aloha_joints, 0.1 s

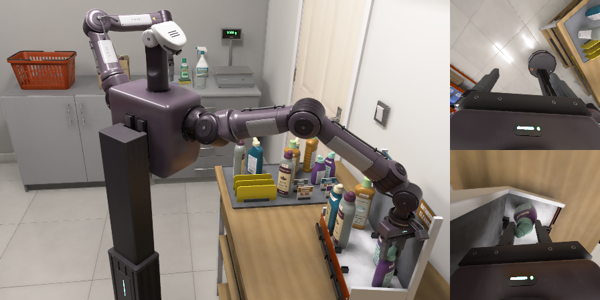R joints -26 116 -49 58 -19 54 37, 235 -793 187, 0 0 -100, -82 58 0, 42. L joints -6 145 18 100 -84 54 116, 414 357 478, 0 0 -100, 0 -100 0, 110. Torso joints 925. Base. Camera -762 -888 959, 72 53 -45, 61 -80 3
[-0.096, 2.522, 0.313, 1.752, -1.464, 0.950, 2.017, 1.00, -0.462, 2.016, -0.859, 1.006, -0.325, 0.939, 0.639, 0.38, 0.925, 0.000, 0.000, 0.000]

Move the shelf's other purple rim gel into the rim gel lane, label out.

[-0.097, 2.523, 0.313, 1.752, -1.464, 0.951, 2.017, 1.00, -0.464, 2.016, -0.858, 1.005, -0.325, 0.940, 0.639, 0.24, 0.925, 0.000, 0.000, 0.000]
